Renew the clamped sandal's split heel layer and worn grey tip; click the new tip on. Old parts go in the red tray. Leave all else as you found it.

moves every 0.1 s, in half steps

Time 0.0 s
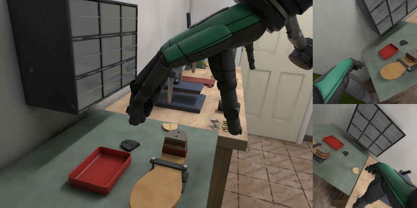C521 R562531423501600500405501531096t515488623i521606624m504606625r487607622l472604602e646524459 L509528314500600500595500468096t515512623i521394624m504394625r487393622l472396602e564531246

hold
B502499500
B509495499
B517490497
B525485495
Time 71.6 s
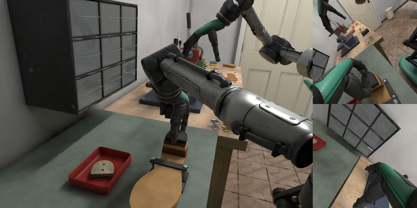C521 R544531452501600500406501535096t515488623i521606624m504606625r487607622l472604602e628524485 L515567375500600502467502406052t515486624i524419626m506420625r491458557l478459551e538522277

L500500498t500502500i500497500m500497500
Lt500509500i500492500m500492500r499500503l500500502
Lt500511500i500491500m500491500r499501504l500501503
Lt500508500i500494500r500503504
L500498500r500501505l501502505e499492504
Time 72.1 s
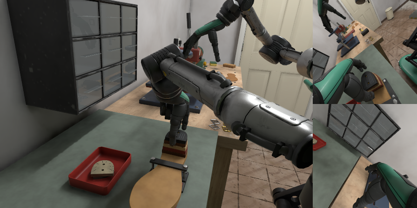C521 R544531452501600500406501535096t515488623i521606624m504606625r487607622l472604602e628524485 L515567375501600502467502406072t515496624i524409626m506410625r490460561l478460554e538522277

L500484500r500500504
L499468496r500499503l500500503
L496454483r500500502l500500502
L489446467r500500502
L482438451
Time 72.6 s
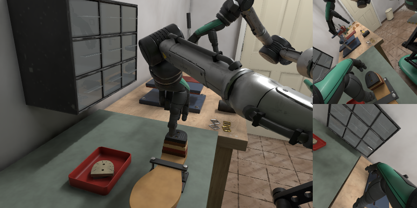C521 R544531452501600500406501535096t515488623i521606624m504606625r487607622l472604602e628524485 L513556370500600502467502406073t515497624i524409626m506409625r490460566l479461559e540519275

L478436442
L481446450e513486480
L486462464e510484492
L492482482
hold
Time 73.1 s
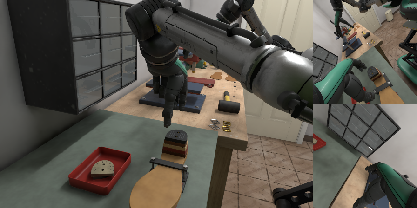C521 R544531452501600500406501535096t515488623i521606624m504606625r487607622l472604602e628524485 L510546360501600502467502406073t515497624i524409626m506409625r490460566l479461559e543516270

L500498500
hold
hold
hold
hold
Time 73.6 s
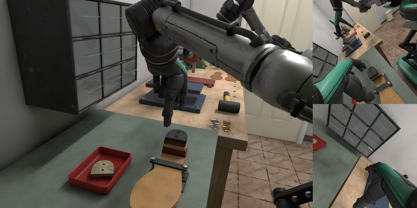C521 R544531452501600500406501535096t515488623i521606624m504606625r487607622l472604602e628524485 L510546360501600502467502406073t515497624i524409626m506409625r490460566l479461559e543516270

hold
hold
hold
hold
hold
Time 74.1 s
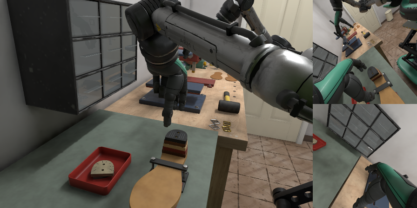C521 R544531452501600500406501535096t515488623i521606624m504606625r487607622l472604602e628524485 L509546360501600502467502406073t515497624i524409626m506409625r490460566l479461559e543516270

done
